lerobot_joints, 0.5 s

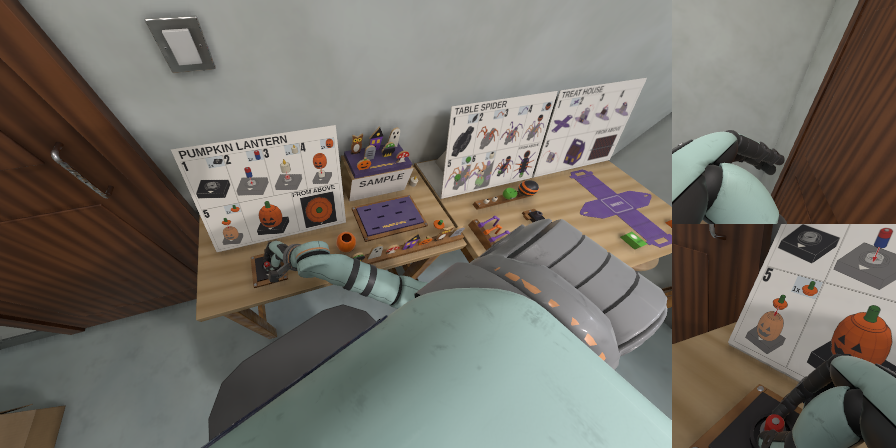R joints 4 15 -37 112 17 -64 79, 383 -22 32, 9 54 -84, 99 -12 3, 5, tips 13 27 104, 13 53 105, 5 37 58. L joints 47 142 7 139 -119 95 -46, 331 321 616, 92 -8 -39, -9 -100 0, 81, tips 13 10 103, 18 -89 104, 3 -89 105. Torso joints 313. Base. Head -32 54. Camera 81 -38 630, 45 -31 -84, -53 -85 3
{"right_j1.pos": 3.5, "right_j2.pos": 15.1, "right_j3.pos": -36.9, "right_j4.pos": 111.8, "right_j5.pos": 17.4, "right_j6.pos": -63.7, "right_j7.pos": 79.2, "right_grip.pos": 6, "right_thumb_x.pos": 13.1, "right_thumb_y.pos": 27.4, "right_thumb_z.pos": 104.4, "right_index_x.pos": 12.8, "right_index_y.pos": 53.0, "right_index_z.pos": 105.0, "right_middle_x.pos": 5.4, "right_middle_y.pos": 37.0, "right_middle_z.pos": 58.1, "left_j1.pos": 47.3, "left_j2.pos": 141.6, "left_j3.pos": 6.9, "left_j4.pos": 138.5, "left_j5.pos": -119.1, "left_j6.pos": 95.2, "left_j7.pos": -45.7, "left_grip.pos": 100, "left_thumb_x.pos": 12.7, "left_thumb_y.pos": 10.3, "left_thumb_z.pos": 103.3, "left_index_x.pos": 17.8, "left_index_y.pos": -89.0, "left_index_z.pos": 104.3, "left_middle_x.pos": 3.4, "left_middle_y.pos": -89.5, "left_middle_z.pos": 105.3, "t1.pos": 313.5, "forward.pos": 0.0, "left.pos": 0.0, "turn_left.pos": 0.0, "pan.pos": -32.1, "tilt.pos": 54.3}

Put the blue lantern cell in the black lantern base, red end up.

{"right_j1.pos": 3.2, "right_j2.pos": 16.5, "right_j3.pos": -35.1, "right_j4.pos": 116.7, "right_j5.pos": 21.3, "right_j6.pos": -68.4, "right_j7.pos": 79.2, "right_grip.pos": 17, "right_thumb_x.pos": 13.1, "right_thumb_y.pos": 20.5, "right_thumb_z.pos": 104.4, "right_index_x.pos": 12.9, "right_index_y.pos": 57.3, "right_index_z.pos": 105.0, "right_middle_x.pos": 5.3, "right_middle_y.pos": 36.8, "right_middle_z.pos": 58.7, "left_j1.pos": 47.3, "left_j2.pos": 141.6, "left_j3.pos": 6.9, "left_j4.pos": 138.5, "left_j5.pos": -119.1, "left_j6.pos": 95.2, "left_j7.pos": -45.7, "left_grip.pos": 100, "left_thumb_x.pos": 12.7, "left_thumb_y.pos": 10.2, "left_thumb_z.pos": 103.3, "left_index_x.pos": 17.8, "left_index_y.pos": -89.0, "left_index_z.pos": 104.3, "left_middle_x.pos": 3.4, "left_middle_y.pos": -89.4, "left_middle_z.pos": 105.3, "t1.pos": 313.5, "forward.pos": 0.0, "left.pos": 0.1, "turn_left.pos": 0.0, "pan.pos": -31.9, "tilt.pos": 54.3}
